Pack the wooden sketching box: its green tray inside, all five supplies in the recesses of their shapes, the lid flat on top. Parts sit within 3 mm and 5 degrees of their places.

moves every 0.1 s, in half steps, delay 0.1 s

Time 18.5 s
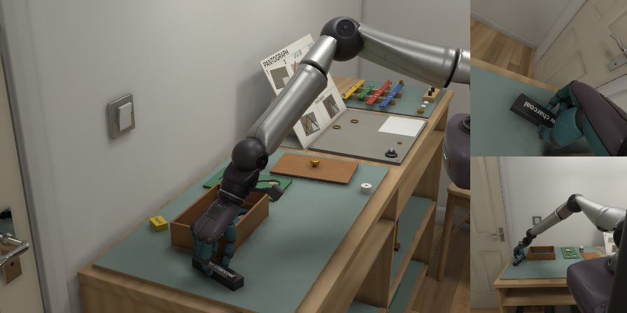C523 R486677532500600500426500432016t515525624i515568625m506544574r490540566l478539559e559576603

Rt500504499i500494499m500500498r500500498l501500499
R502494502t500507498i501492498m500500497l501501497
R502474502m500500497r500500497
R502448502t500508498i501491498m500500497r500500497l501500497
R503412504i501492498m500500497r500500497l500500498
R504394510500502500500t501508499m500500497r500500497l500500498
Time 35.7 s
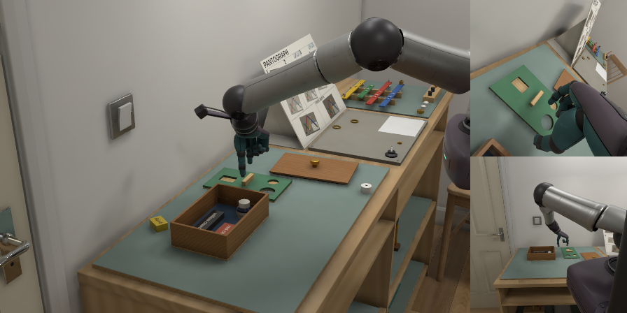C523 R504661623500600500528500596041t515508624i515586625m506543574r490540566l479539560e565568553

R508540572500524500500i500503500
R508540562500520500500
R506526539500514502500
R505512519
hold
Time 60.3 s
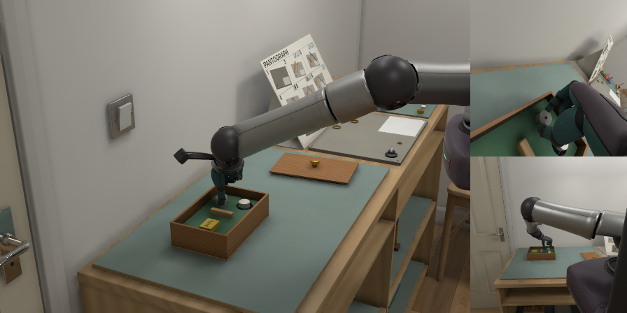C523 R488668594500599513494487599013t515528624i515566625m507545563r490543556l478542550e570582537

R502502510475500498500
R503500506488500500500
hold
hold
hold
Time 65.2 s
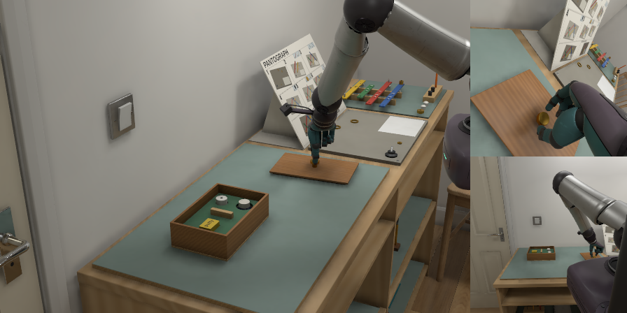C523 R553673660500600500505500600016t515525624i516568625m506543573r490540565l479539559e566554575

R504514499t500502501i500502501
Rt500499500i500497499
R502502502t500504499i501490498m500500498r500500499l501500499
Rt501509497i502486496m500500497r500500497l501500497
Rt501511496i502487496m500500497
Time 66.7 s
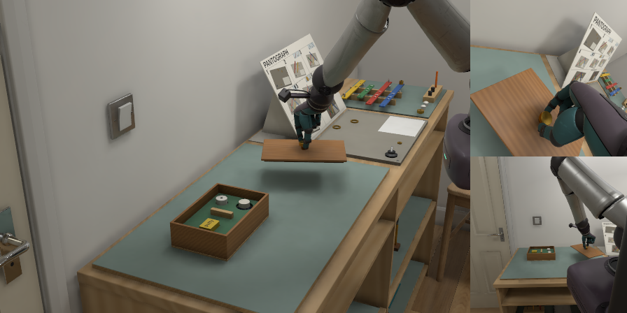C523 R542655646500600502472498596011t515528624i515563625m507544564r490541557l479540552e579540566

R436472419502456500500
R434484416502456500500m500501499r500501499l500501499
R431492412502456500500
R431498410502456500500
R431498410502458500500
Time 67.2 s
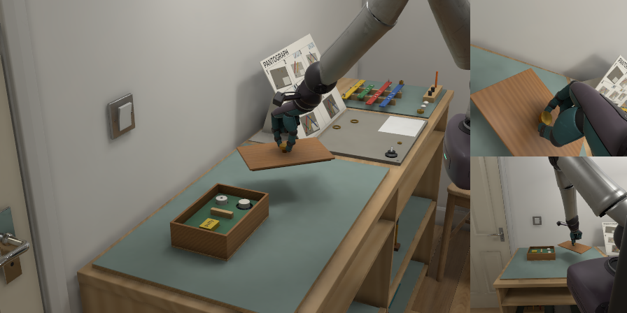C523 R527650627500600504442497581011t515528624i515563625m507546563r490542556l478542551e586535560

R428498408502458500500
R429498410502458500500
R428500408502456500500
R431500410502456500500
R431500410502456500500
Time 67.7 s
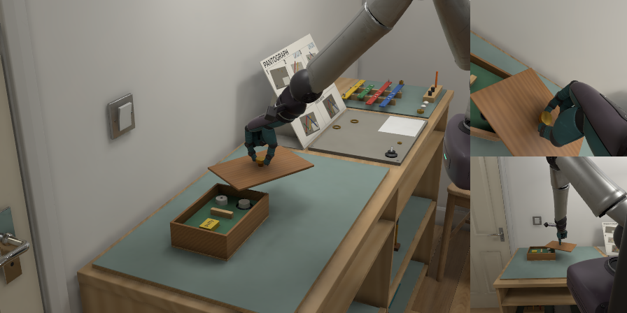C523 R511651606499600506419496558011t515528624i515563625m507546562r490542556l478542551e587535558

R431498410502458500500
R431498410502458500500
R433498412502458500500
R441498423502462500500
R452496439500470500500
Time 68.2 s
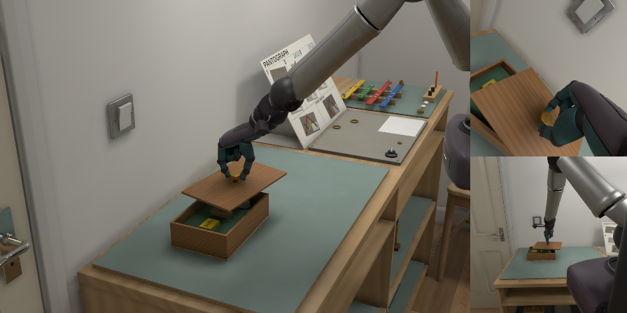C523 R495651586498600508404496528011t515528624i515563625m507546562r490542556l478542551e584537561

R472496462500482500500
hold
hold
hold
R502498502498500502500
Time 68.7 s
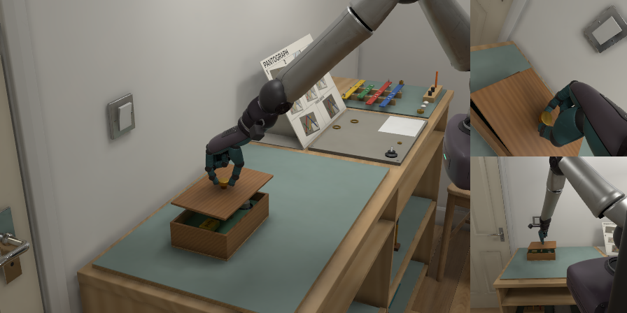C523 R490651580498600509402496518011t515528624i515563625m507546562r490542556l478542551e581538564

hold
hold
R502496502
hold
hold
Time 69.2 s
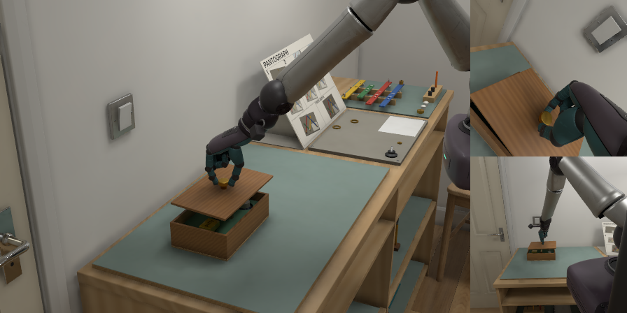C523 R490651580497600508402496518011t515528624i515563625m507546562r490542556l478542551e581538564

R504496501
hold
hold
R502496502
hold
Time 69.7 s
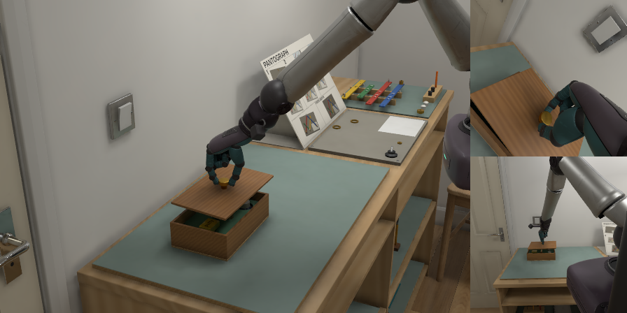C523 R490651580497600508402496518011t515528624i515563625m507546562r490542556l478542551e581538564

hold
R500506498500498502500
R497514494503498506500
R497522492
R499526496
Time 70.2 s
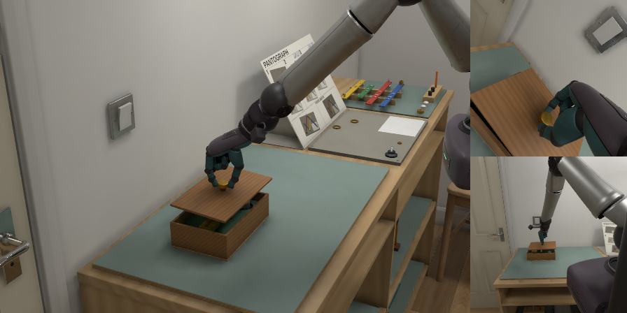C523 R489653579495600509402494517011t515528624i515563625m507546562r490542556l478542551e581539563

R502526500
R503522504500498500500
R502514498500494500500
R501504492500488500500
R500500490498484502500
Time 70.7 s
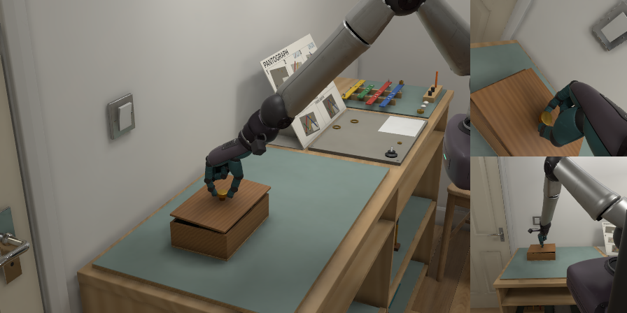C523 R489658578495599509401493515011t515528624i515563625m507546562r490542556l478542551e578543560

R501498492496484503500
R504502497492492503500
R504506501490500502500
R503512504489506496500
R499512506488506490500
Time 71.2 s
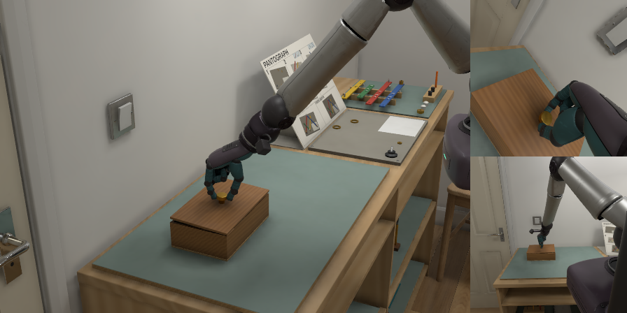C523 R489659577493600505401492509011t516529624i515564626m507546562r490542556l478542551e577542566

R499506506492504489500
hold
hold
hold
R502500502t500509498i502490497r500501500
Rt500503499i501497499
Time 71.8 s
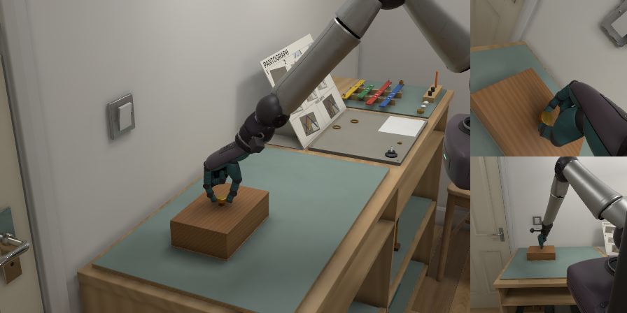C523 R488661577498600501401498511012t515528624i516564626m507546562r490543556l478542551e575542573

Rt500499500i500501500r500499500
R502494502t500497500i499503500r500499500
R502480502t500497500i499503500
R504460501500502500500t500499500i500501500
R514432502500508500500t500497500i500505500m500499503r500499502l500499502
R529414503500514500500t500496500i500506500m500499506r500499503l500499503
R560420506500518498500r500499507l501498506
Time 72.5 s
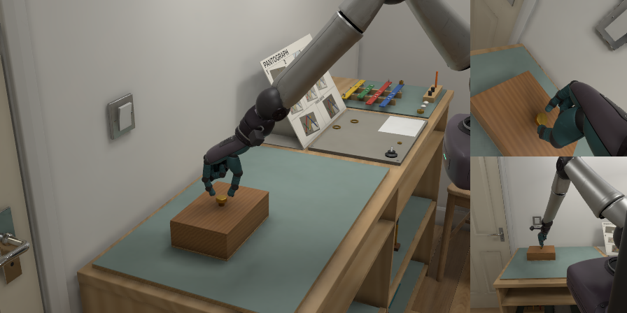C523 R489655578498600501401498513017t515525624i515568626m507545563r490541557l478542551e578539574

R591442512500522498500t500495501i500505500m500500506l500499504
R616464514500522498500m500500505l500500502
R626476514500522498500t500495500i500504500m499499505r500500502l500500502
R630482515500522498500r500500502
R626484516498522498500t500497500i500503500r500500502
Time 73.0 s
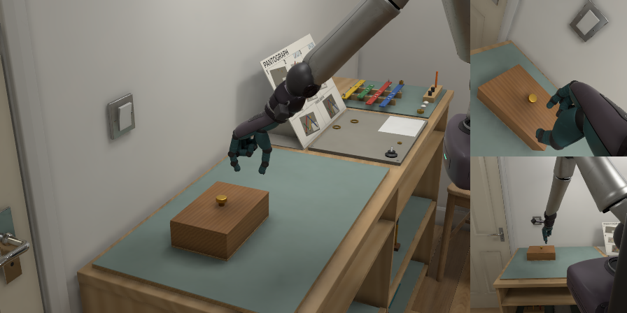C523 R508643580499600501404499528027t515518625i515576626m506544573r490540564l478540557e595527565

R612486514500518498500t500498500l501500501
R589488512500514498500r500500501l501500501
R556494507
R525496504500504498500l500499501
hold
